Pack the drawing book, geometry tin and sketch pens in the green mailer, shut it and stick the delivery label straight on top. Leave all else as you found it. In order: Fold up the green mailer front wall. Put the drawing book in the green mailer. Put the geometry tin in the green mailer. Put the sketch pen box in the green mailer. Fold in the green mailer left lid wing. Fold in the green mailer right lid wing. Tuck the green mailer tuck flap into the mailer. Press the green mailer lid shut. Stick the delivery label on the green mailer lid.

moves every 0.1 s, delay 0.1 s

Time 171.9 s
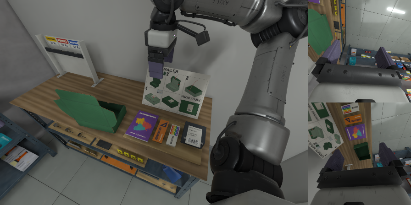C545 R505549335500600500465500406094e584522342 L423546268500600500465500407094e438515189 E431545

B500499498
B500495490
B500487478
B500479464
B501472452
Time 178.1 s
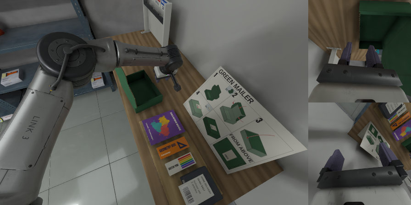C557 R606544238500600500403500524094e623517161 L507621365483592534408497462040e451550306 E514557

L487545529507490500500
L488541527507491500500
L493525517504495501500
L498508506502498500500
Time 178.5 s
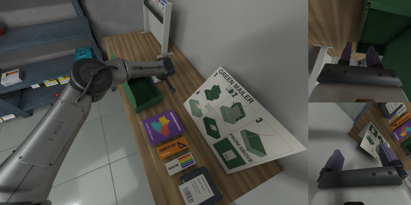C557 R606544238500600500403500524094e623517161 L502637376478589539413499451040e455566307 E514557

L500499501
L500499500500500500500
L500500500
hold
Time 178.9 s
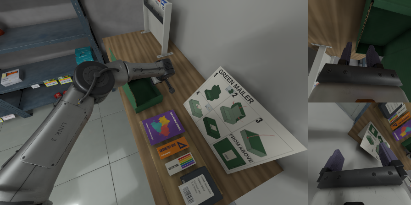C557 R606544238500600500403500524094e623517161 L502637376478589540413500451040e455566307 E514557

L500503500
L501518497
L503534494500500500460
L504543492e504532497
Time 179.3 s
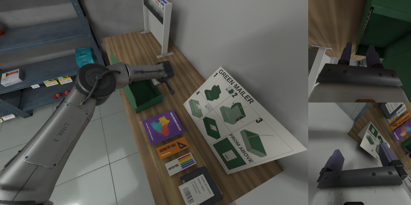C557 R606544238500600500403500524094e623517161 L502644375478589539413500451040e456570307 E514557

L503540494e503533496
L501525497
L500508499
hold
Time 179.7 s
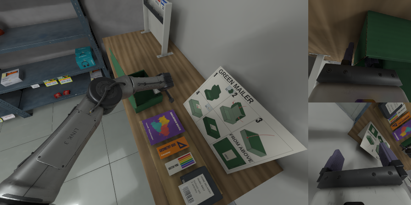C557 R606544238500600500403500524094e623517161 L503655373478589540413500451022e458580306 E514557

hold
hold
hold
hold
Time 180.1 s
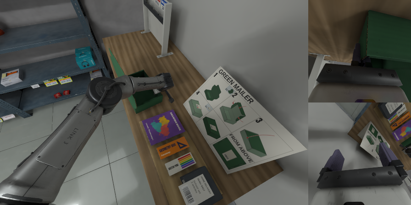C557 R606544238500600500403500524094e623517161 L503655373478589540413500451003e457580306 E514557

L500500492500508500500
L499500484500516500500
L497500481500519500505
L497500481500518500500
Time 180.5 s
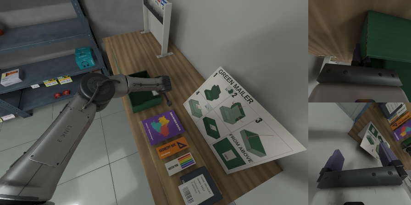C557 R606544238500600500403500524094e623517161 L503655368486589543405500468003e449575308 E514557

L497500481500518500500
L495501481499519501500
L493500482500519501500e472499502
L493500483500518500500e472500501
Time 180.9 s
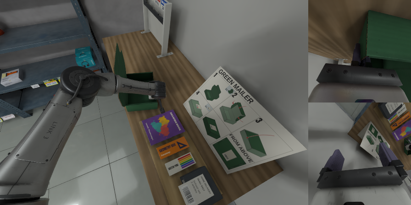C557 R606544238500600500403500524094e623517161 L501655359498589545400500496003e438572309 E514557

L492501484500518500500e475496500
L492501485500519500500e479494500
L490500485500519500500e477492499
L489500486500518500500e476494498
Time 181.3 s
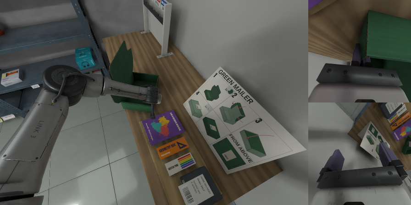C557 R606545238500600500403500524094e623517161 L498656353511589544403500524003e428570309 E514557

L488501487500518500500e473503497
L488501489500518500500e472506496
L487501489500518500500
L487501490500519500500
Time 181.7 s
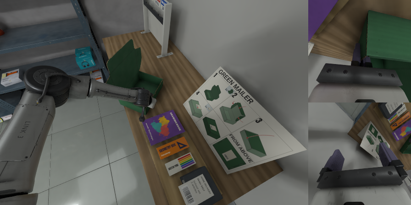C557 R606545238500600500403500524094e623517161 L492656347523589539413500549003e417570308 E514557

L486501492500519500500
L485501493500518500500e477503494
L485501494500518500500e478504494
L485501495500519500500e478504493
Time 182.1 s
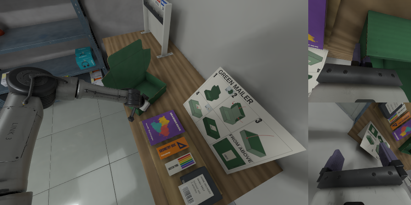C557 R606545238500600500403500524094e623518161 L486656344533589531430501571003e407570305 E514557

L485501496500519500500e479504493
L484501497500519500500e481502493
L485501499501518500500e487499495
L485501501501518500500e488499495
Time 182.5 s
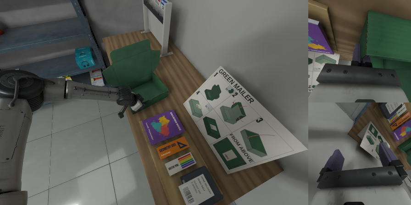C557 R606545238500600500403500524094e623517161 L480655343540589521453500588003e400570303 E514557

L486501502500519500500
L485501503500519500500
L485501503500519500500
L486501505500519500500
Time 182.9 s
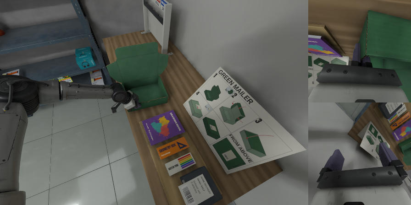C557 R606545238500600500403500524094e623518161 L474656344544589509479501598003e395574300 E514557

L487501506501519500500
L488501506501517500531
L492501504500510500500
L498501501500504500500
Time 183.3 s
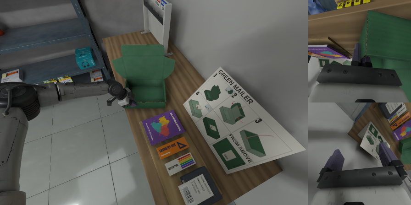C557 R606545238500600500403500524094e623518161 L469656346545589499502501600008e393578299 E514557

L501500500
hold
hold
hold
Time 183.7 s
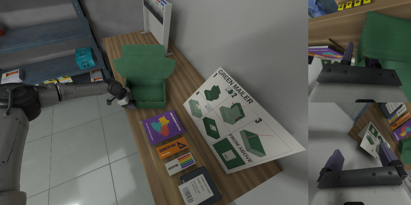C557 R606545238500600500403500524094e623518161 L469656346545589498503500600034e393578299 E514557

hold
L500476500
L501455500500499500496e489474496
L504454498498496498500e491474497
L507468493494492496500
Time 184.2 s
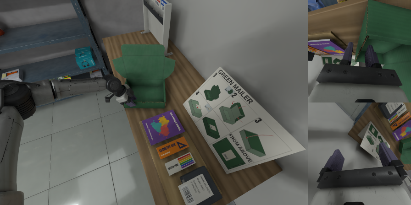C557 R606545238500600500403500524094e623518161 L469644346546589499501500600034e390570298 E514557

L512485489491488494500
L515497488490486493500
L515503488489486493500
L514504488489486493500
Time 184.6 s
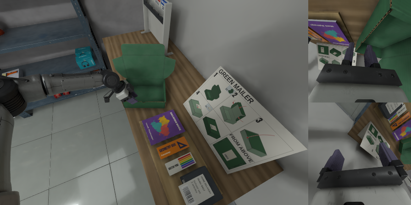C557 R606544238500600500403500524094e623517161 L475638341554584497484514598030e389570297 E514557

L514504488490486493500
L515503487490486493500e500502500
L515503488489485492500
L515503488489485492500
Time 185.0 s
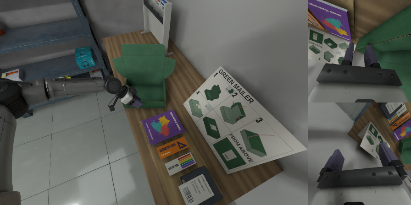C557 R606544238500600500403500524094e623517161 L481639336563578496467531589030e389572297 E514557

L514504488490486493500
L514503488490486493500
L514503489490486493500
L514503488490486493500
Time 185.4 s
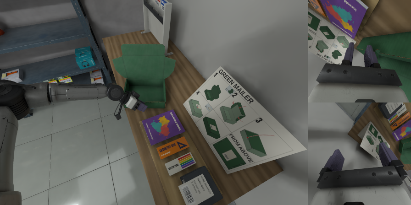C557 R606544238500600500403500524094e623517161 L487641331571570500453548574030e389574297 E514557

L514503488489486493500
L514503489489485493500e507497504
L514503489490485493500e511493506
L514503489490486493500e512488507
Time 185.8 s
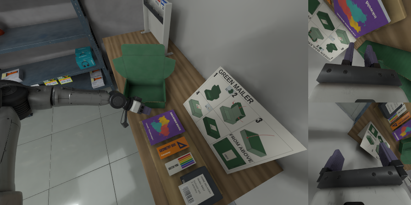C557 R606544238500600500403500524094e623517161 L493642326578563505445564553030e391572299 E514557

L514503489490486493500
L514504489490486493500
L514503489490485493500
L514503489489485493500
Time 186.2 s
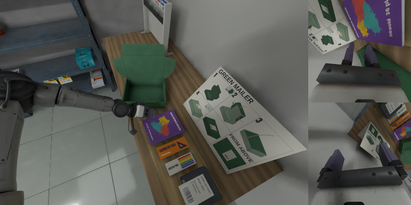C557 R606544238500600500403500524094e623517161 L499644322582556514443576531030e399567302 E514557

L513503489489486493500
L513504489490486493500
L514504489490486493500
L514504489490485493500
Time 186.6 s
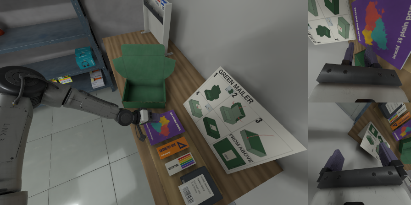C557 R606544238500600500403500524094e623517161 L505645317583550523448585506030e406568305 E514557

L513503489490485493500
L512503489490487493500
L507502494494492496500
L503501498498497498500
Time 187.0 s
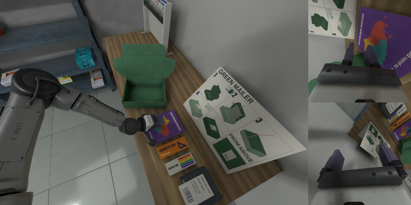C557 R606544238500600500403500524094e623517161 L510647313583546533457589483030e410573306 E514557

hold
hold
L503510501
L505518502
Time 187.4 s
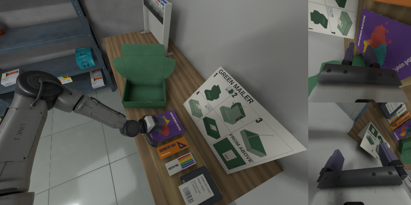C557 R606544238500600500403500524094e623517161 L511647313583545534458589483030e411575306 E514557

L504518501
L500513500
L491507497
L482505493
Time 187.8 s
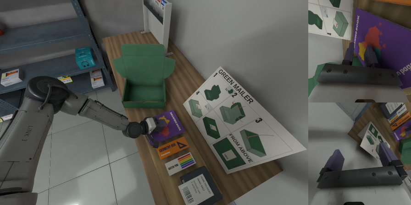C557 R606544238500600500403500524094e623517161 L512653313583544534459590483028e411580305 E514557

L476505490
L477505489
L485505492
L493505496499500502500
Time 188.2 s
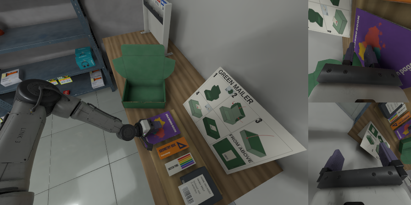C557 R606544238500600500403500524094e623517160 L504653310583544534459590483028e403580303 E514557

hold
hold
L491496495500500500500
L484488492501500497500
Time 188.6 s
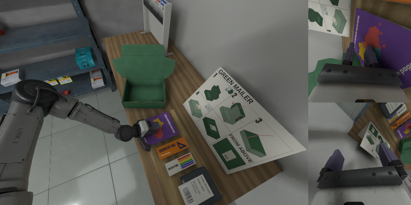C557 R606544238500600500403500524094e623517160 L503653310583544534459590483029e402579302 E514557

L471486488504499492500e454516476
L460492485505499487500
L453500481506500485500
L454505481506500485500e446531449
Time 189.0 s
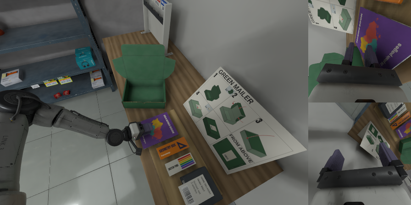C557 R606544238500600500403500524094e623517161 L490648304588531537472595488030e380589288 E514557

L465515486506500486500e467529461
L479524492506500487500
L496521498504500490500
L509513502502500495470
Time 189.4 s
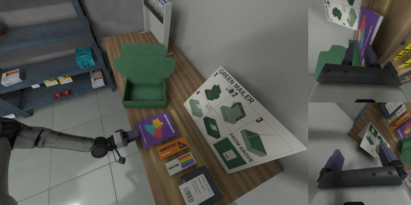C557 R606544238500600500403500524094e623517161 L477655299592510539491599496030e373599278 E514557

L516505507501500498500
L518501508
L513500506
hold
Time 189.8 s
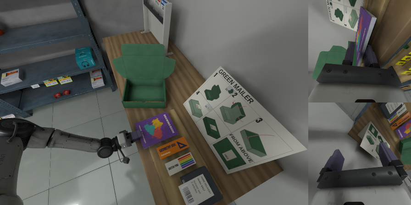C557 R606544238500600500403500524094e623517161 L484657302592507539494600497019e378603281 E514557

L500500500
hold
hold
hold
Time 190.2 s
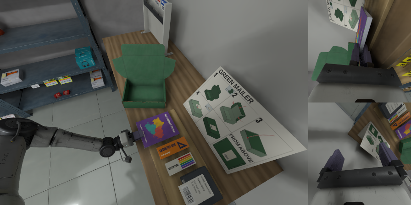C557 R606544238500600500403500524094e623517161 L484657302592506539495600498007e378603281 E514557

hold
hold
L498501500
hold
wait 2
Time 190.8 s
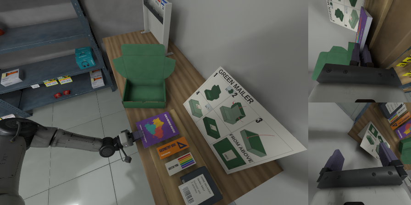C557 R606544238500600500403500524094e623517161 L484657302592506539495600498007e378603281 E514557

L506484503498500505500
L512466506497500509500e495477506
L516455508497500509500e498470511
L517456507497500507500e504467516
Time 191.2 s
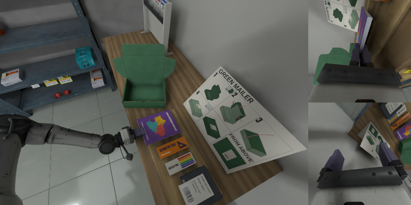C557 R606545238500600500403500524094e623517161 L488646304591517539484599494007e377595284 E514557

L517457506497500507500
L515458509497501507500
L507464520497503506500
L498472532498505504500
